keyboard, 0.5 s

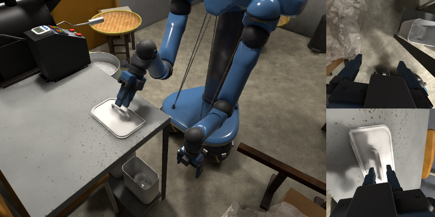R -147 625 645, -42 79 -44, -55 -61 -57, 31. L 130 924 542, 0 100 0, -73 0 68, 94. Camera 1431, 1 71 70, 100 -2 0

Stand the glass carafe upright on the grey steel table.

R> d62 r18 w71 k16 e7 j4
